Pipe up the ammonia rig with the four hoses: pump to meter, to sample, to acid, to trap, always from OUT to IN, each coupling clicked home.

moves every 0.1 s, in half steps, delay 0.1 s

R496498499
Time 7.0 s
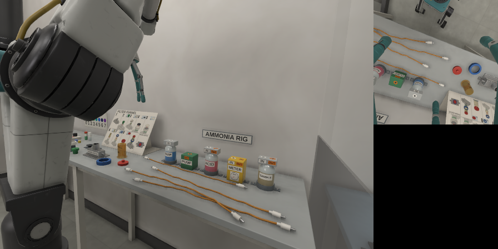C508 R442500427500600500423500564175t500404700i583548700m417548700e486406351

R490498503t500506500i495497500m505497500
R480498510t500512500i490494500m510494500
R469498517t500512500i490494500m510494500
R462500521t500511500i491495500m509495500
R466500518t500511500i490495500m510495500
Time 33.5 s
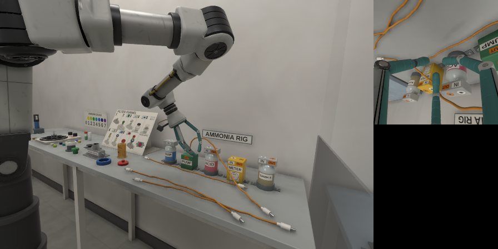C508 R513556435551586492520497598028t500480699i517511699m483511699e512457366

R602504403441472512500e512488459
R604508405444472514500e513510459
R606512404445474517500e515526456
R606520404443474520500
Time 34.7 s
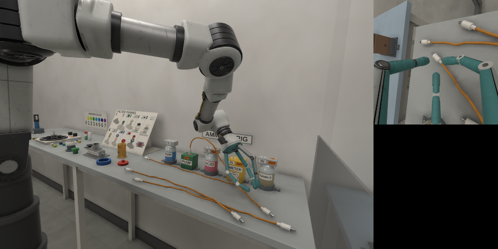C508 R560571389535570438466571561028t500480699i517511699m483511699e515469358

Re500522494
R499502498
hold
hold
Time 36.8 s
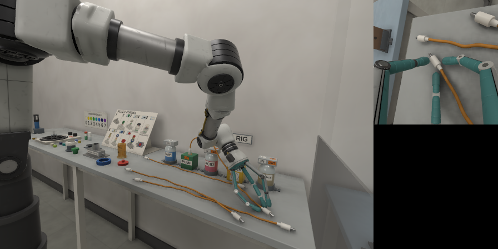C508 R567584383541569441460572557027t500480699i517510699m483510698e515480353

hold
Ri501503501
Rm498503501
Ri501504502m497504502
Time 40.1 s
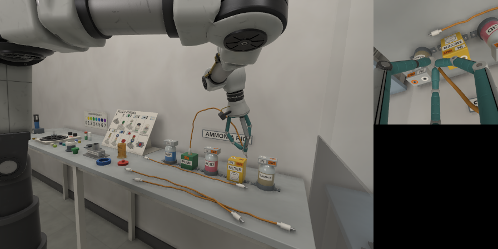C508 R559543421527593525492476597010t500483699i508500695m493504696e517465315

R491504565553518527500
R492514560551516527500
R496520551544514525500
R499524540535510521500
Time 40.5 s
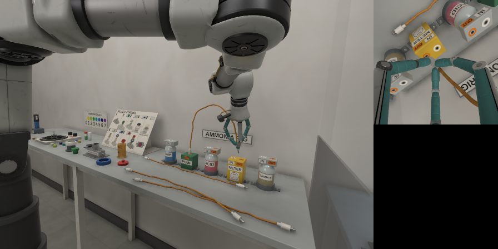C508 R557544436515584553510446583010t500483699i508500695m493504696e516468311

R498526532522506513500
R499526525
R497520518
hold
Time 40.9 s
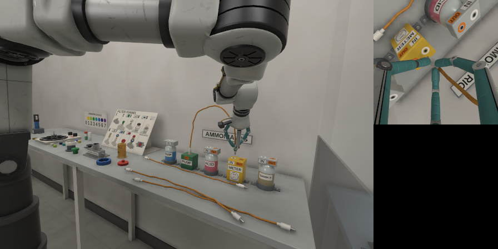C508 R557548441512579560515439578010t500483699i508500695m493504696e516471312

hold
R496498499
hold
hold
hold
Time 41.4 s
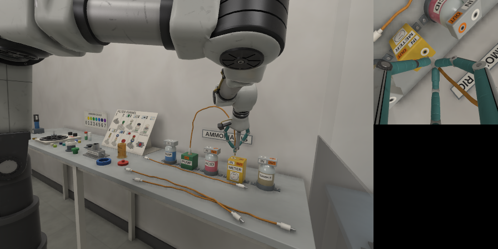C508 R557549442512579560515439577010t500483699i508500695m493504696e517472313

R498500501500500506500
R498502501499500511500
R499504502500500515500
R497506503500500515500
R496504501499500511500
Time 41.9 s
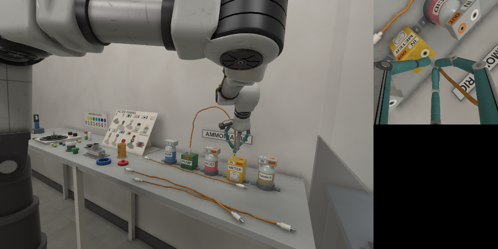C508 R557550442508580560518440578010t500483699i508500695m493504696e517472315

R496504501
hold
hold
hold
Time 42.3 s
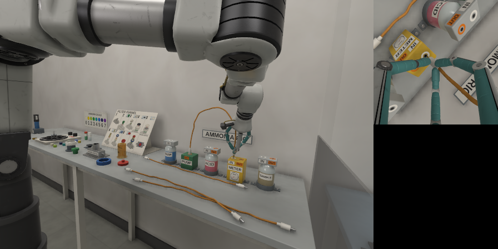C508 R557552442504580560521441578010t500483699i508500695m493504696e517472316

R495498497
R495498495
R495500495
R495500497
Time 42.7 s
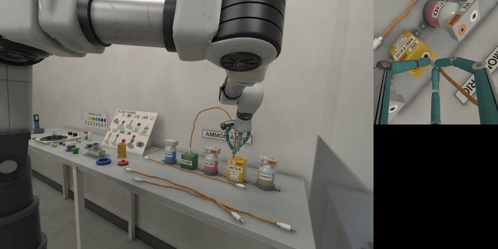C508 R557552442504580559521441578010t500483699i508500695m493504696e517472316

R496502499
R496502501
R498502501
R499504502
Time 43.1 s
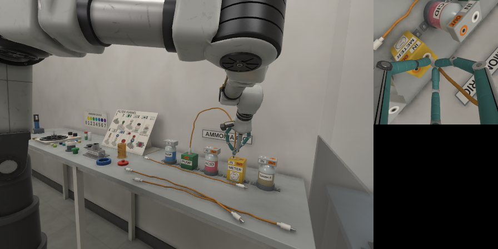C508 R557552441504580559521441578010t500483699i508500695m493504696e517472316

R498506501
R496510501
hold
hold
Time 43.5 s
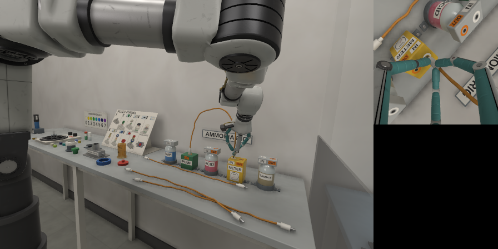C508 R557553442504580560521441578010t500483699i508501695m493505696e517473316

hold
R498510494
R498514492
R499522490
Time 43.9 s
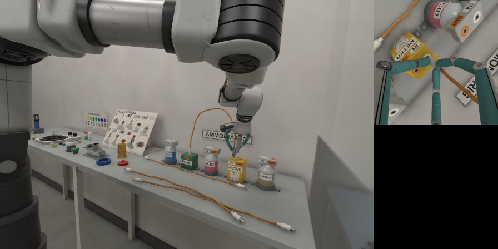C508 R557554442504580560521441578010t500483699i508502695m493506696e517473317

R499524490
R499530490
R497534490i490494497m508495497
R497538490i490492496m507494497e502506506
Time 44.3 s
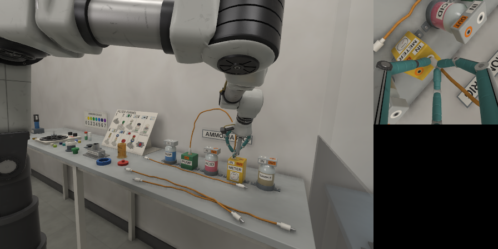C508 R557555441505579561521440577013t500483699i509505695m493508696e517474316

R499538490i488490495
R498532492
R497532490
hold
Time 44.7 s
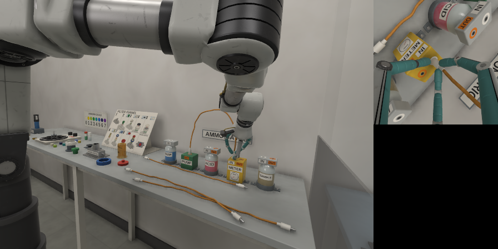C508 R557557440505579561521439577016t500483699i512507696m494510696e517474316

hold
hold
R496514499i493494498m503495499
R495500505i499500500m500499500
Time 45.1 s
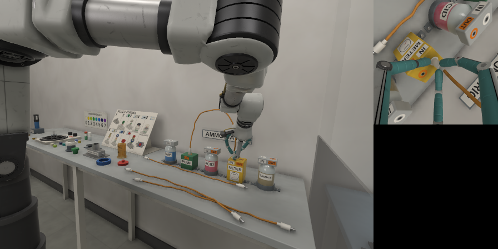C508 R557558440505579562521439576017t500483699i512508696m494511696e517474316

R494492508t500499500i501500500m499500500
R495488504t500498500i502501500
R493488491m499501500
R493488475
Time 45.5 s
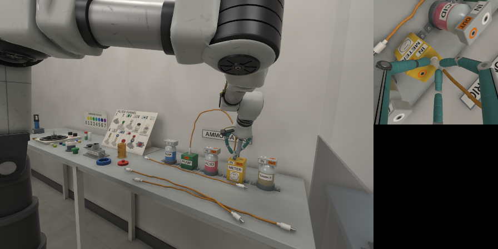C508 R557557440504580560521441578018t500482699i513508696m493511695e517473316

R489484453i499500500
R489482437499500498500t500499500i501500502m495500502
R485478430489496491500i502501502m492499503
R482478428476490480500t500499500i503501502m492499503
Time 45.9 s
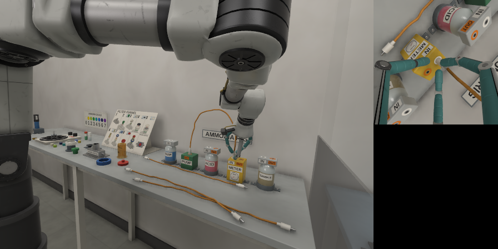C508 R556555434505580559521441578020t500480699i514508697m492511696e516472310

R475476432458482470500i503501501m494500502
R472476435446476463500i502501501m497500501e500476500
R465478435437472461500m498500501e508474521
R461484434434470464500i501501501
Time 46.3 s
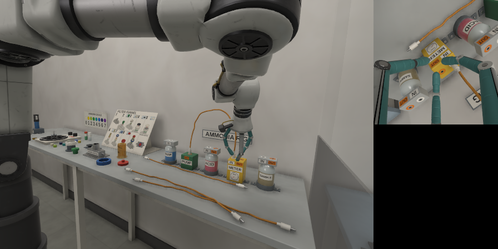C508 R553552421513589543506456589027t500479699i517510699m483511699e514470304

R457494429431470469500
R455498427430470472500
R450508425429470476500
R448522423426470481500
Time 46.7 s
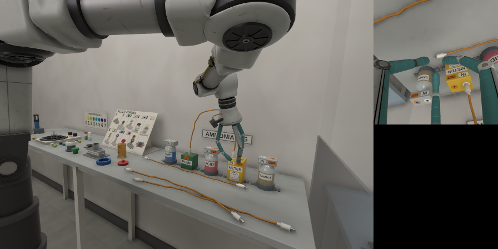C508 R548551407527596510483494598029t500479699i518511700m482511700e516466310

R448534425426470487500
R449548427425472492500e511510584
R454564432424474496500e509518591
R460576438427476498500e505528600
